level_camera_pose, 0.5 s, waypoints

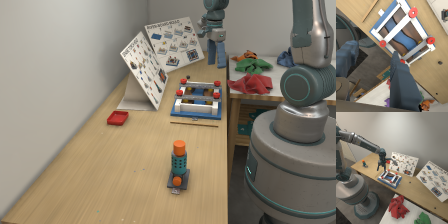R 189 381 1151, 1 100 0, -33 0 94, 75. Base. Camera 598, 0 48 88, 100 0 0
R547595538501600500467500594075 B500500500

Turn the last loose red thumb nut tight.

done
